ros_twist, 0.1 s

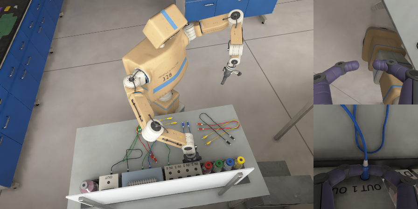R 483 -308 41, 15 7 -99, 67 72 15, 6, tips 0 -12 129, 0 10 130. L 337 294 171, -13 -3 -99, 24 -97 0, 21, tips 0 19 130, 0 -19 131. Base. Camera 636 -688 1312, -41 38 -83, 77 63 -9

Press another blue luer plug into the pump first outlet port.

right_twist: {linear: {x: 0.008, y: -0.006, z: -0.002}, angular: {x: 0.00, y: 0.00, z: 0.00}}
right_gripper: {position: 0.000}
right_thumb: {thumb_x: 0.000, thumb_y: -0.066, thumb_z: 0.051}
right_index: {index_x: 0.000, index_y: 0.098, index_z: 0.093}
left_twist: {linear: {x: 0.000, y: 0.000, z: 0.000}, angular: {x: 0.00, y: 0.00, z: 0.00}}
left_gripper: {position: 0.022}
left_thumb: {thumb_x: 0.000, thumb_y: 0.000, thumb_z: 0.000}
left_index: {index_x: 0.000, index_y: 0.000, index_z: 0.000}
cmd_vel: {linear: {x: 0.000, y: 0.000}, angular: {z: 0.00}}
